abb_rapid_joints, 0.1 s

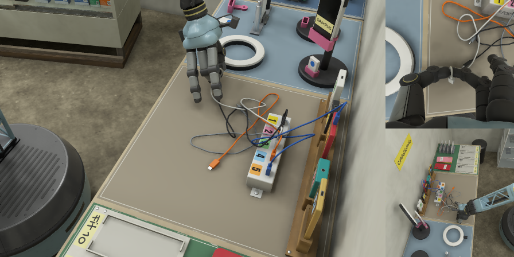R joints -40 53 -26 99 3 13 114, 806 209 33, 41 -16 -90, -2 -99 17, 0, tips 0 -11 159, 30 94 176, 0 8 161, -30 94 176. Torso joints 523. Camera 1022 -598 721, -23 64 -73, 94 33 -1
MoveAbsJ [-40.4,52.8,-25.5,99.4,3.4,13.0,113.7], vmax, fine, tool0;
g_MoveTo 0.0;
Set_thumb [0.0,-10.8,158.9];
Set_index [30.3,94.5,176.3];
Set_middle [0.0,8.1,161.4];
Set_ring [-30.3,94.3,176.5];
Set_torso [523.4];

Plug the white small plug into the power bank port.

Set_thumb [0.0,-3.4,154.7];
Set_index [30.3,94.9,176.6];
Set_middle [0.0,-3.8,154.1];
Set_ring [-30.3,94.1,176.6];
